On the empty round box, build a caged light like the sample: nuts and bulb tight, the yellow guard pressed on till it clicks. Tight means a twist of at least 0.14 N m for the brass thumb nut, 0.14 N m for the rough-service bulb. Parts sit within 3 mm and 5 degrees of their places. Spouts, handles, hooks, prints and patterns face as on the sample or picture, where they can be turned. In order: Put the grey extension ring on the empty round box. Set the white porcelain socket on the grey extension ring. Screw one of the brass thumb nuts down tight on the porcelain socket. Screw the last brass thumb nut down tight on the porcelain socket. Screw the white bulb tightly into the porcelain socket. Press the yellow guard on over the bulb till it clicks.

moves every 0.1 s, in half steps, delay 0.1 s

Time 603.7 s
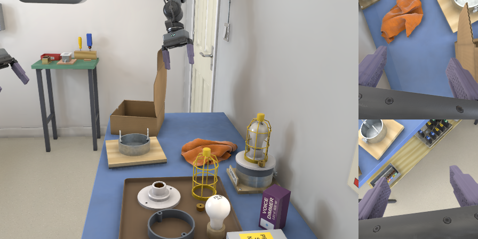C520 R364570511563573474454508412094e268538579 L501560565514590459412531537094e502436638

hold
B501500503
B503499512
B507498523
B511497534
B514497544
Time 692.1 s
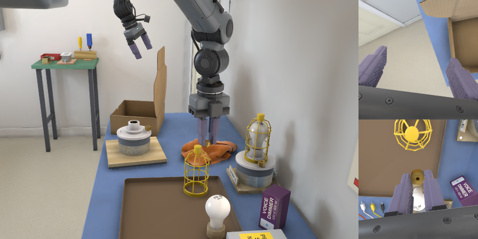C520 R517586451501600500591499540021e485470402 L460560636542590513461531413094e387436639

R426498575500470502500
R428508575500472502500
R428514575500474500500
R426512575500474500500
R428512575500474502500
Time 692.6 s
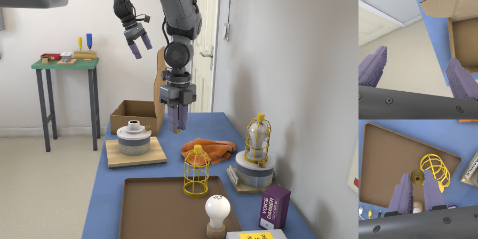C520 R497587471500600500577500564021e488474413 L460560636542590513461531413094e387436639

R428512573500474502500
R428512573502472500500
R428512573502472500500
R426512575500474500500
R428512575500474500500
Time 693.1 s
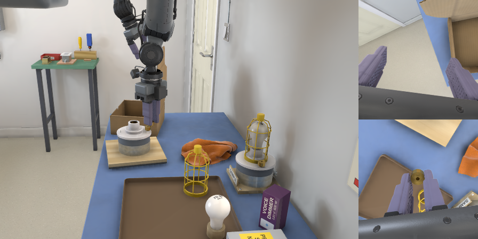C520 R476591492500600500558500582021e491480433 L460560636542590513461531413094e387436639

R428512575500474500500
R428512573500474500500
R428512575500474500500
R431516572500474500500
R447530556500476500500
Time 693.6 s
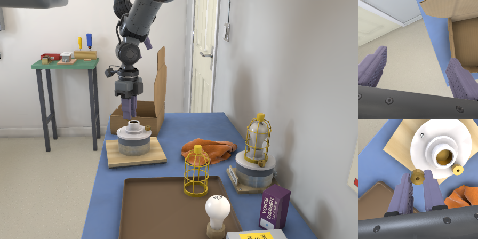C520 R456595513500600500535500594021e487487458 L460560636542590513461531413094e387436639

R461544537500478500500
R481546518500486500500
R495540505500494500500
R502524498
hold
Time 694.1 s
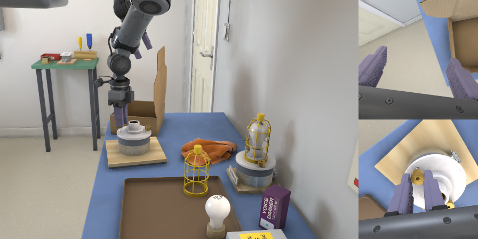C520 R451605518500600500524500597021e483494466 L460560636542590513461531413094e387436639

hold
hold
R498500500
R498500500500498502500
R498502498
R500504498
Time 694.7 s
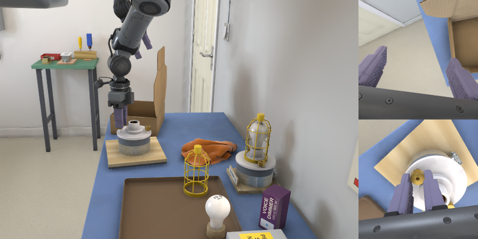C520 R451605518499600500524500597021e483494465 L460560636542590513461531413094e387436639

R498506500
R498508500
R500510500
R500510500
R500510500
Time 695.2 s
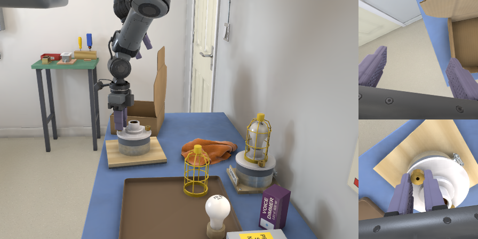C520 R451608517499600500524500597021e482496466 L460560636542590513461531413094e387436639

R500508500
R500510500
R500500500
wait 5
R500498500500500500510
R500498500500500500507
hold
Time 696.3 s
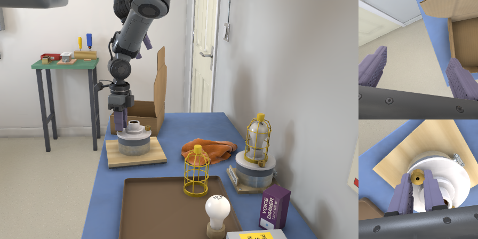C520 R451608518499600500524500597021e482495465 L460560636542590513461531413094e387436639

hold
R500500500
R494502501
R493502504500500500483
R495500503
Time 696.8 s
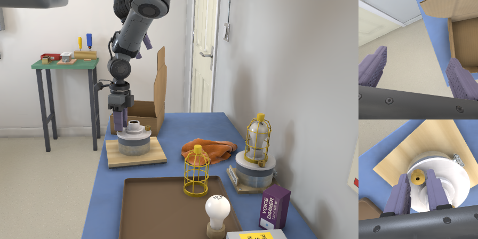C520 R450608518499600500524500597022e482496466 L460560636542590513461531413094e387436639

hold
hold
R496500501500510500500
R496500501500548500500
R496500501500586500500
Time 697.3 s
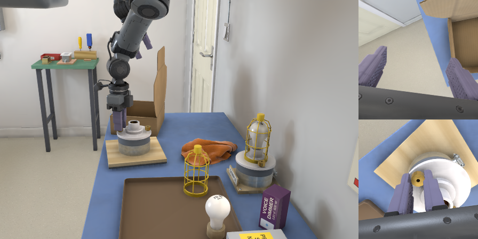C520 R450608518500600500539500592021e482497465 L460560636542590513461531413094e387436639

R497500503500602500500
R497500503500604502500
R497500503502604502500
R498500502502606500500
R498500502500606502500
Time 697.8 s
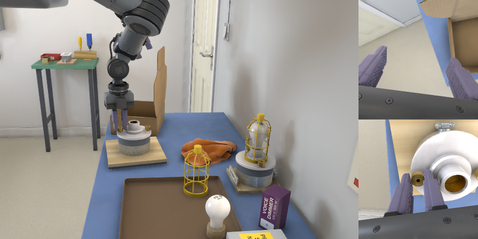C520 R450608518500600500598500519021e479508457 L460560636542590513461531413094e387436639

R498500502500604502500
R498500502500604500500
R498500502500606500500e492516490
R498500502500604502500e497504497
R498500502500604500500e500502498
